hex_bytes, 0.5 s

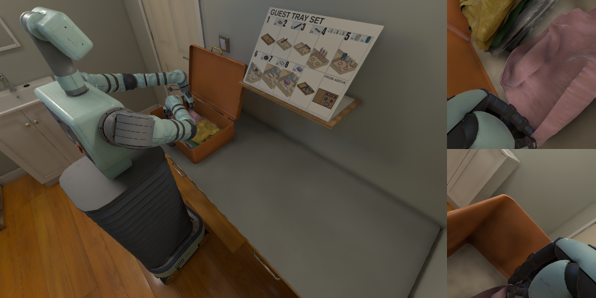R -394 762 1033, -9 99 12, -63 -15 76, 0, tips 13 35 103, 18 47 105, 3 47 104. L -281 763 1136, -24 93 29, -71 -37 60, 0, tips 14 -36 102, 18 -47 105, 4 -47 105. Base. Camera 836, -5 72 69, 100 7 0

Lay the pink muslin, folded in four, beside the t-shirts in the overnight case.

80884E8868068097E4FFF8008008008008008008008008007EF8278987CD7DD7F8FFF800800800800800800800800800800800800
